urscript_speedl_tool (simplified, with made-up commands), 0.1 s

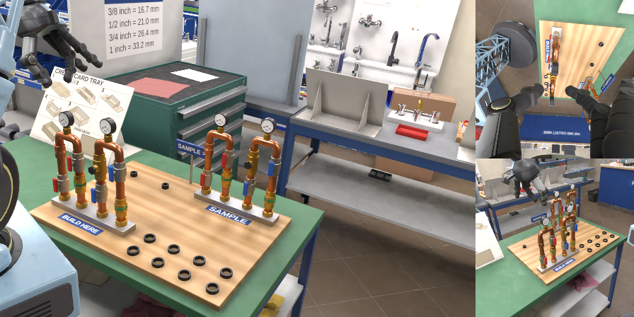R -440 310 1064, 30 94 -16, 46 1 89, 40, tips 0 -33 176, 30 121 160, 0 31 178, -30 122 159. Base. Camera 718, 4 42 90, 100 -9 0

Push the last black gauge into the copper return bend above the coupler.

speedl(in_tool([-0.033, -0.004, -0.084, 0.00, 0.00, 0.00]), a=5)
rq_move(175)
set_thumb([0.000, -0.036, 0.000])
set_index([0.000, 0.000, 0.000])
set_middle([0.000, 0.033, 0.000])
set_ring([0.000, 0.000, 0.000])
set_base([0.000, 0.000, 0.00])
